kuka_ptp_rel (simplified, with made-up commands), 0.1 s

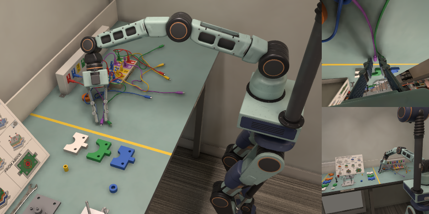R joints -8 70 13 43 24 82 67, 611 292 956, -32 52 -79, -86 -51 1, 22. Torso joints 406. Base. Camera 26 1138 1928, 27 -69 -68, -93 -36 0

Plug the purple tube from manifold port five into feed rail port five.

PTP_REL {A1 0.69, A2 -1.73, A3 -0.04, A4 3.64, A5 1.05, A6 -3.14, A7 1.04}
GRIP(21.7)
